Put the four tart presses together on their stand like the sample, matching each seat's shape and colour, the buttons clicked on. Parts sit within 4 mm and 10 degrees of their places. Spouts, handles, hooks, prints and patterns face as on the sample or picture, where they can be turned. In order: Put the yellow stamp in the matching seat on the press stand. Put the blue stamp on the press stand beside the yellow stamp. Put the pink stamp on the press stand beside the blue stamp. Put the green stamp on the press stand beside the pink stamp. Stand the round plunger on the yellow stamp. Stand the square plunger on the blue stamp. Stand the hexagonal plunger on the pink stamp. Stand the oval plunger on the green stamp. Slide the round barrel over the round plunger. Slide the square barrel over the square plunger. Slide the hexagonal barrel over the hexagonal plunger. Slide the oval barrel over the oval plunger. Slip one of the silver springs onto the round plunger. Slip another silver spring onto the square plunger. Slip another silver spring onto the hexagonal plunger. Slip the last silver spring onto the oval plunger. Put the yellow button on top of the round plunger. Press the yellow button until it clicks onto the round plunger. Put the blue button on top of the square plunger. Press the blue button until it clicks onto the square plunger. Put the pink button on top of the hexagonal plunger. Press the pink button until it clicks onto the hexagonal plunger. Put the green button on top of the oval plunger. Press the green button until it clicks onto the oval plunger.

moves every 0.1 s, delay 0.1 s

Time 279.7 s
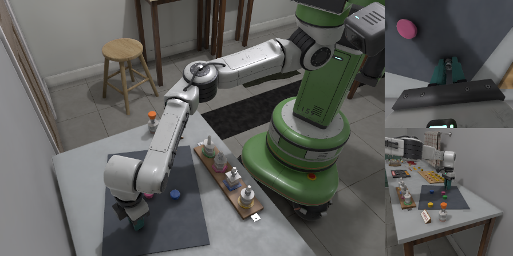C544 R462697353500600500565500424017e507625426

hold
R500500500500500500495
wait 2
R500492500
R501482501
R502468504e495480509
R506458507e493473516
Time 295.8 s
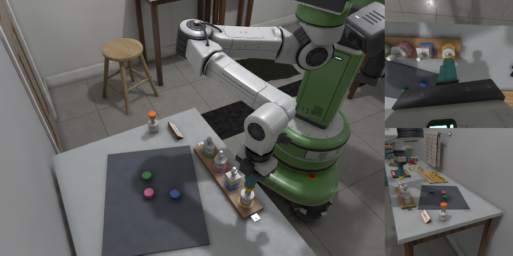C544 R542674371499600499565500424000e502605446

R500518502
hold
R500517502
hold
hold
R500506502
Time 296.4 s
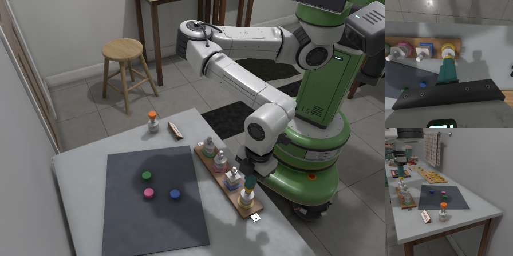C544 R542674371499600499565500424000e502605446

R500497502
R500495501
hold
hold
hold
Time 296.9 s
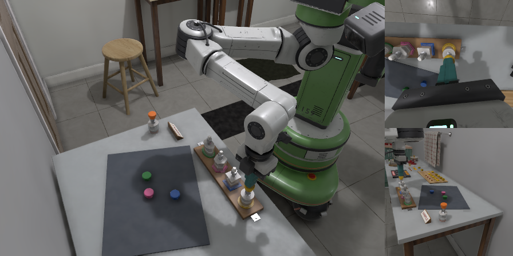C544 R542673371500600500565500424000e502604447

R496496500500500500540
R490492501500500500540
R476493503500500500540
R462496504500500500540e498497521
R452498504500500499540e498500523
R448499505500500500532e499501519
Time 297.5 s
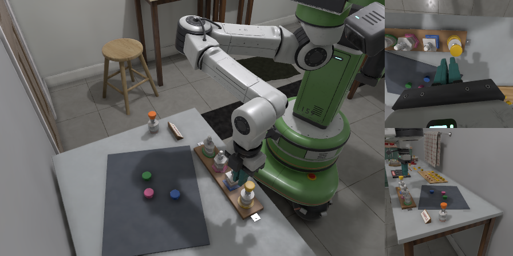C544 R530670372500600500565500424017e502603455

R447501505
R447502505
R447507505
R449513505e499509507
R457523504
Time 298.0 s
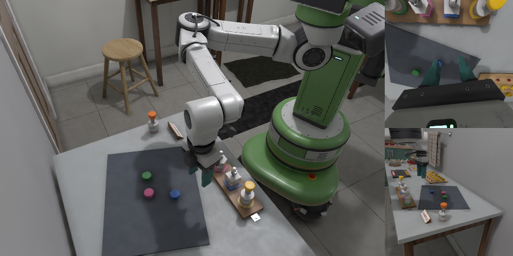C544 R501673375500600500565500424045e501607461

R467530504
R480532502
R491528501
R497520500
R500513500e500505499
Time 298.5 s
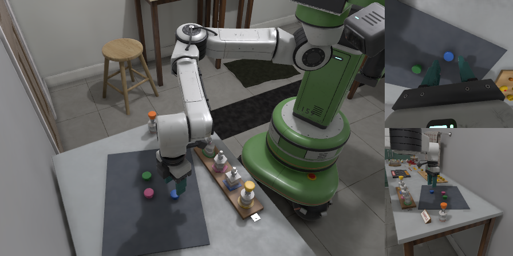C544 R489687377500600500565500424045e500616461

R500507499
R500502500
hold
hold
hold
R501504500
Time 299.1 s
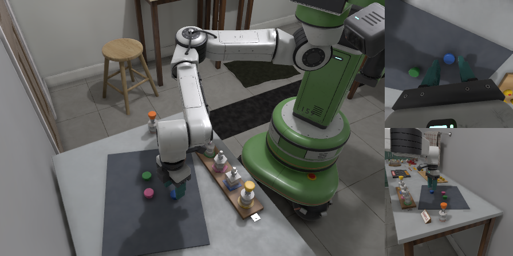C544 R488690377500600500565500424045e500617461

R501508500
R501512499
R500514499
R500512500
R500508501500500500476
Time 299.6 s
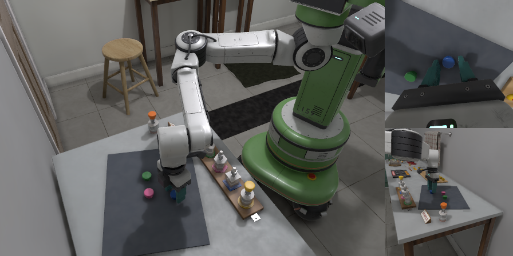C544 R489696377500600500565500424045e500621460

R500504500
R500502500
hold
hold
hold
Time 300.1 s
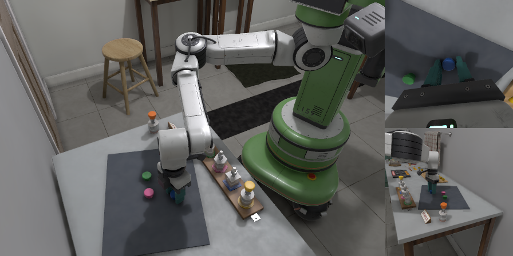C544 R489697377500600500565500424029e501621460

hold
hold
hold
R500492500500500500490
R500483500e499487501
R502469501e500479503
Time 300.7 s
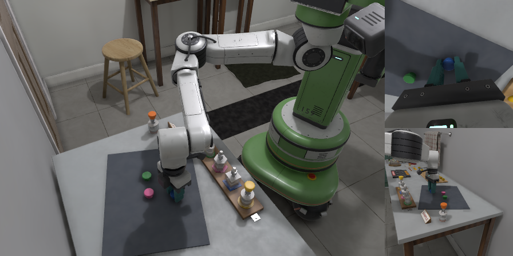C544 R489694377500600500565500424028e500619461

R506459502e500476503
R514452503e501473506
R523455506e502473508
R534461510e503476511
R543469511e503479511
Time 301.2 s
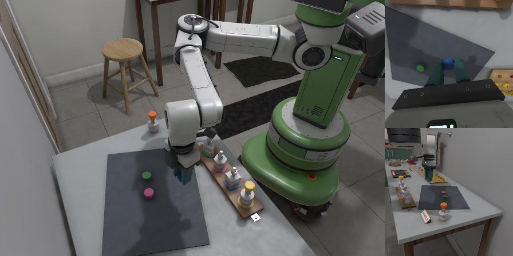C544 R496673378499600500565500424028e501608464

R550484513e503485510
R553493514e502491508
R552500514e501496505
R549503513e501496500
R541507510
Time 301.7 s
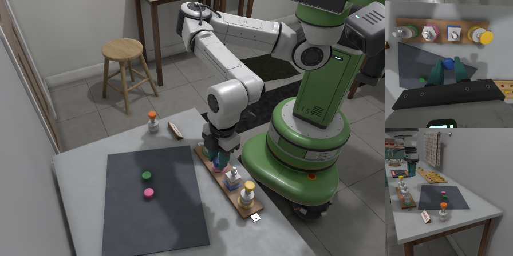C544 R522667385499600500565500424028e502601469

R531509507
R517510504
R506510502
R500507500
hold
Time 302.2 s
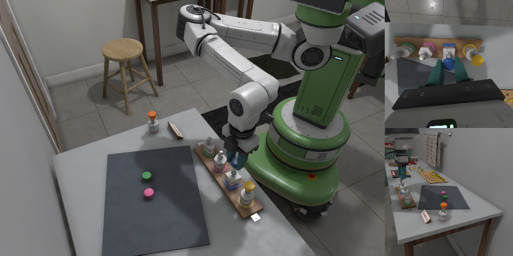C544 R533672388500600500565500424028e502603467

R500500500
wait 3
R500503500
R500506500
R500508500
R500508500
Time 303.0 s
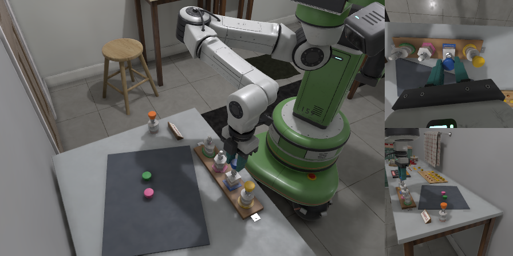C544 R533674388500600500565500424028e502604467

R500508500
R501508501
R501507500
R500504500
hold
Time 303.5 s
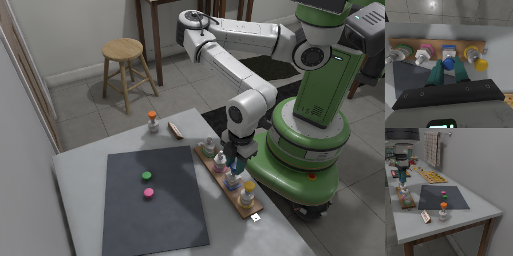C544 R533677388500600500565500424028e501606467

hold
R500502500500500500513
R500500500
R500499500
hold
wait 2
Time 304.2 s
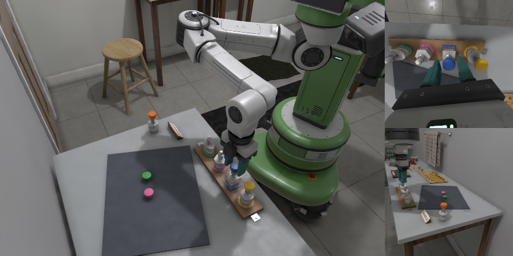C544 R533677388500600500565500424041e501606467

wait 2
R501494500
R501489500500500500460e501490501
R500488501e502489500
R500490501
R500494500
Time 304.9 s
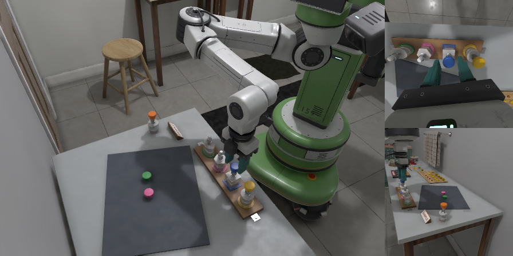C544 R534674388500600500565500424041e502603467

R500498500
hold
hold
hold
hold
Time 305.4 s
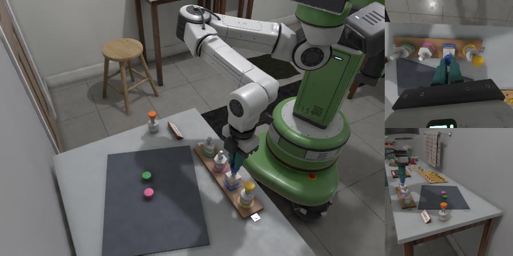C544 R533672388500600500565500424002e502602467

hold
R500503500
R500506500
R500509500
R500509499
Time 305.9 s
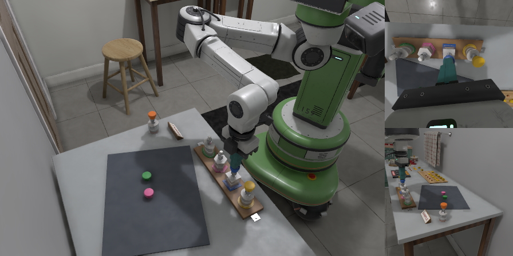C544 R533674388500600500565500424000e502603467

R500511500
R500515500
R500517500
R500518501
hold
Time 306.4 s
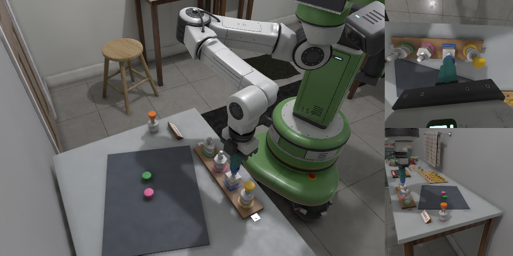C544 R533674388499600499565500424000e502604467

hold
R501507501
R501498501
R501496501
R500496500
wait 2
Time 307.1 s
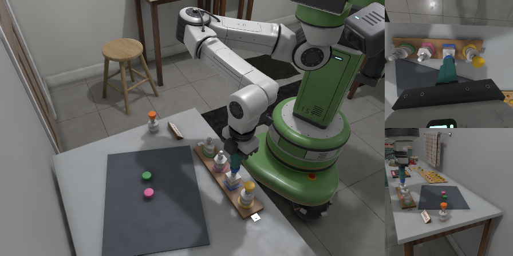C544 R534673388500600500565500424000e502604467

R494497499500500500540
R486494498500500500540
R474494496500500500540e501495506
R463495494500500500540e501497506
R454497493500500500540e501499504
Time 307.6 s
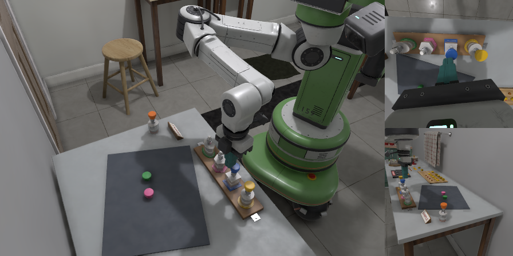C544 R525671386500600500565500424008e502602469

R449498492500500500532
R447498492
R448499491
R448502491
R448504492e498506488
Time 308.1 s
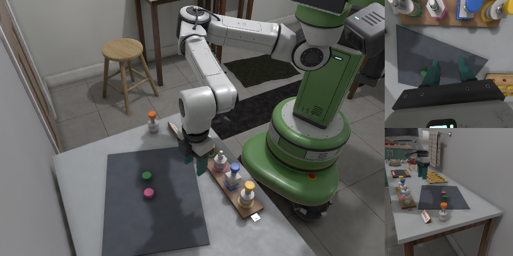C544 R498670382501600500565500424045e502605468

R449509492e498507485
R451514492e498511482
R457523493e498518482
R466528494e499519485
R479530496
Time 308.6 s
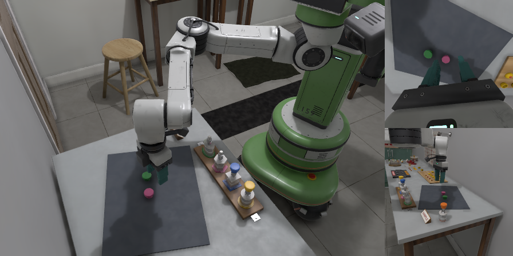C544 R473678379501600500565500424045e501612459

R490528498
R497521499
R500513499
R500506499
hold
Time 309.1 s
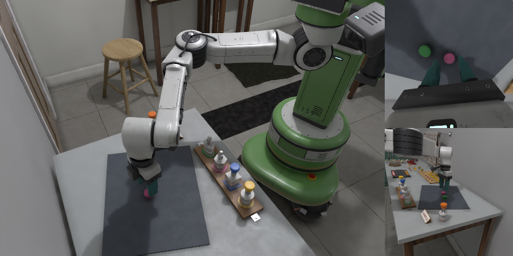C544 R468689378500600500565500424045e500618457

hold
hold
R501504500
R501508500
R501512500
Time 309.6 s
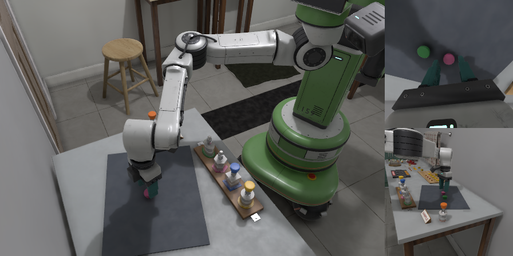C544 R469692378500600500565500424045e501619457

R500514500
R500512500
R500508500500500500476e500501498
R500503500
R500501500
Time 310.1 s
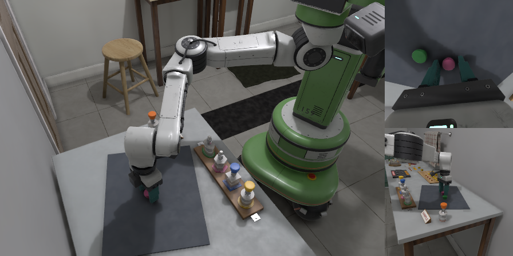C544 R468697378500600500565500424045e501622456

R501501500
hold
hold
hold
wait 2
R500492500500500500490
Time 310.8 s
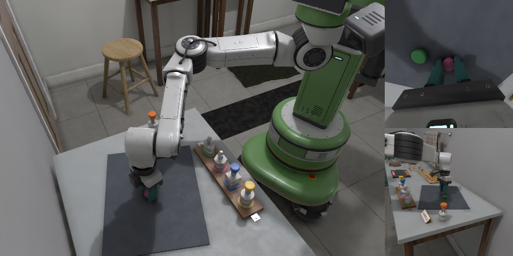C544 R469697378500600500565500424028e501622456

R501483501
R503468502
R507457504
R516452508e501469516
R526455513e502468521
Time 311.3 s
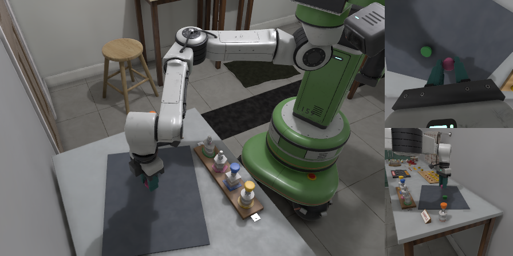C544 R472680380499600500565500424028e501612461

R536463517e503474525
R543473521e504481528
R548484523e505486529
R551492524e506488529
R552497525
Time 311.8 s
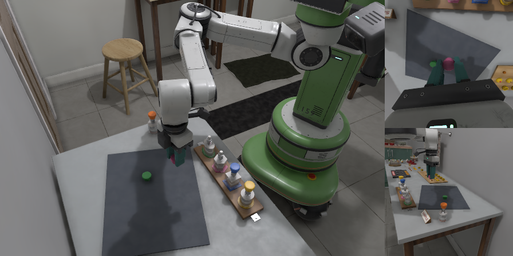C544 R495667390499600500565500424028e503601476

R552500525
R550502524
R548504522e505496517
R540506518
R530509514
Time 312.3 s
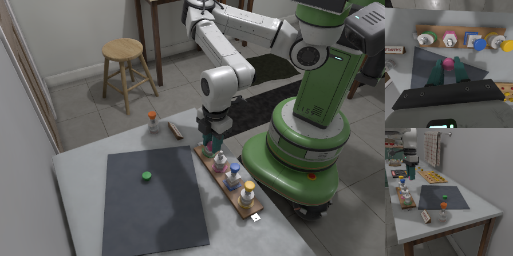C544 R520668402499600500565500424028e506599486

R517510508
R506510503
R501507500
hold
R500500500
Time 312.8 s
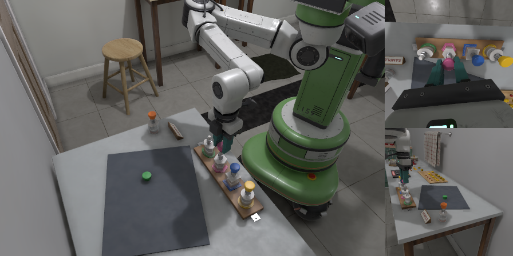C544 R525672404500600500565500424028e506602487

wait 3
R500503500
R500506500
R501508500
R501508500
R500508500
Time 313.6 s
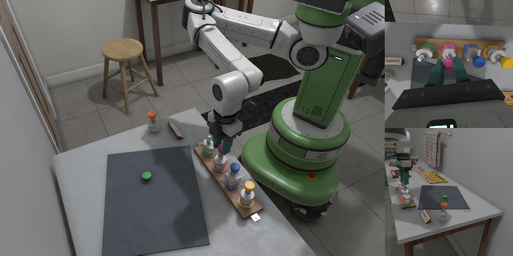C544 R525675404500600500565500424028e505604487

R500508500
R500507500
R500504500
hold
R500505501
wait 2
R500502501501500500513
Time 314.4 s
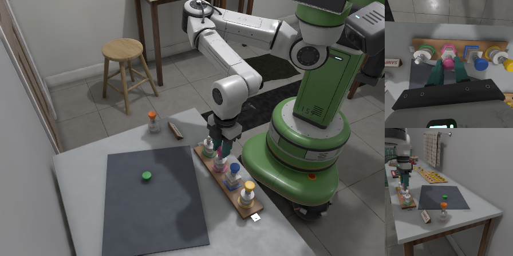C544 R525677404500600499565500424028e505606487

R500500501
R500499500
hold
hold
hold
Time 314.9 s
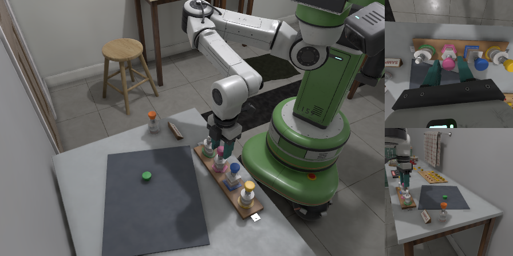C544 R524677404500600500565500424041e505606487

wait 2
R501494501
R501489501500500500460
R500488500
R500490500e501492501
Re501494501
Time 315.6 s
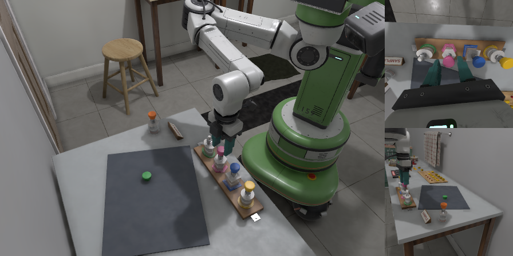C544 R525673404500600500565500424036e506603487

R500498500
hold
hold
hold
hold
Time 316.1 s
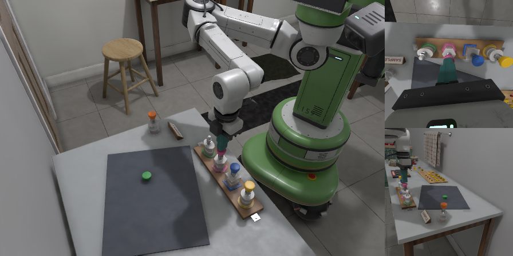C544 R525672404500600500565501424000e506602487

R500503500
R501507500
R501509500
R501509501
R500511501
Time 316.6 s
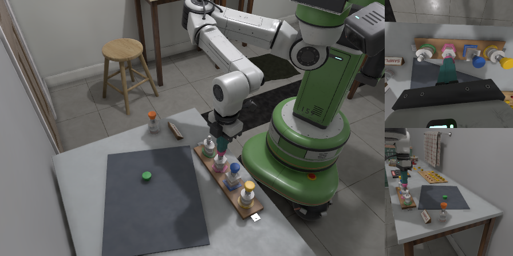C544 R525674404499600500565501424000e506603487

R500515501
R500517501500501499500
R500518501
hold
hold
R500507501
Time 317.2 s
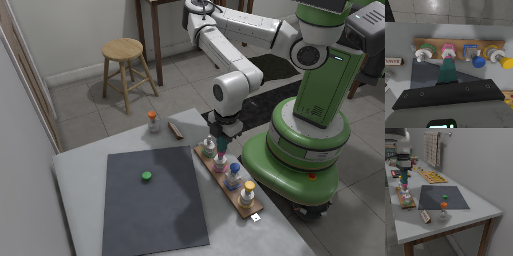C544 R525674404500600499564500424000e506604487

R500498501
R500496501e501495501
Re501493500
R501498500
R501499500
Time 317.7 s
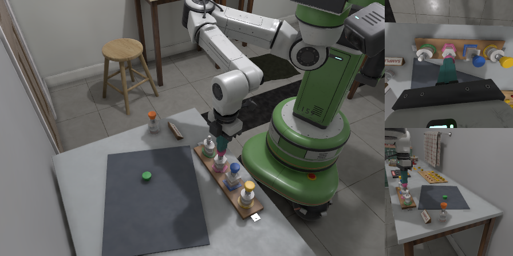C544 R525673404500600500564500423000e506602487

hold
hold
R495497499500500500540
R488494498500500500540
R476494496500500500540
R465495494500500500540
